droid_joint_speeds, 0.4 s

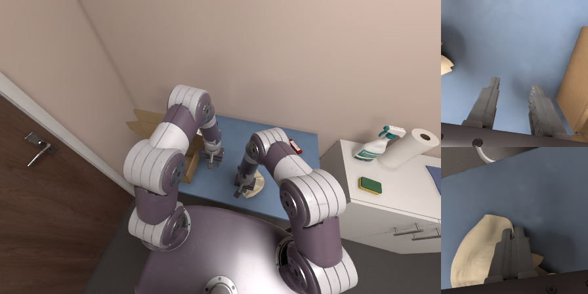R joints -31 47 45 81 -16 10 52, 351 -25 815, -1 -6 -100, 9 99 -6, 3. L joints -6 28 42 93 0 17 6, 409 153 924, 0 0 -100, 2 100 0, 40. Torso joints 811. Base. Camera 12 19 1676, 55 14 -82, 24 -97 0

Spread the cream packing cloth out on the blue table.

[0.03, -0.04, -0.08, 0.16, 0.22, -0.09, -0.25, 0.95, 0.00, 0.00, 0.00, 0.00, 0.00, 0.00, 0.00, 0.58, 0.000, 0.000, 0.000, 0.000]
